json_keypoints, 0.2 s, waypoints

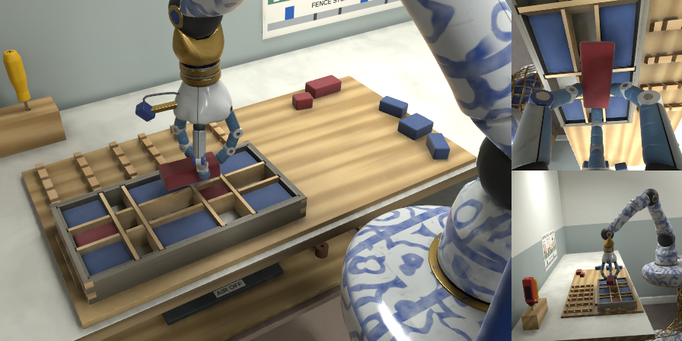R 450 224 907, -1 -1 -100, 82 -57 0, 38, tips 0 -29 146, 25 14 146, -19 11 144. Base. Camera -208 515 1427, 69 -40 -60, -50 -87 0
{"arm": {"points": [451.0, 224.8, 1027.5, 426.6, 240.8, 907.5, 474.0, 207.5, 907.4], "thumb": [0.0, -29.5, 146.4], "index": [25.2, 14.4, 145.8], "middle": [-19.4, 11.3, 144.3]}, "base": [0.0, 0.0, 0.000]}

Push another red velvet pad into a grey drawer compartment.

{"arm": {"points": [440.0, 258.3, 1020.2, 421.0, 269.5, 900.3, 458.2, 247.6, 900.1], "thumb": [0.0, -18.4, 142.7], "index": [14.1, 3.8, 140.7], "middle": [-15.4, 7.3, 142.3]}}
